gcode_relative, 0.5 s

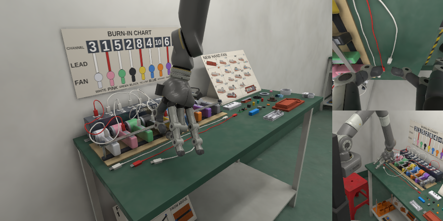R 582 -40 77, 20 25 -95, -84 54 -4, 18, tips 0 -24 157, 30 122 159, 0 18 158, -30 119 162. Base. Camera 325 423 341, 45 -83 -33, -89 -45 -7

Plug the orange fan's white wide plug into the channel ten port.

G91 G1 X2.1 Y21.6 Z-36.3 A5.6 B6.1 C-5.8 S19.5
M100 (thumb) 0.0 2.2 0.9
M100 (index) 0.0 1.8 -0.2
M100 (middle) 0.0 -0.2 -0.4
M100 (ring) 0.0 -0.1 0.0
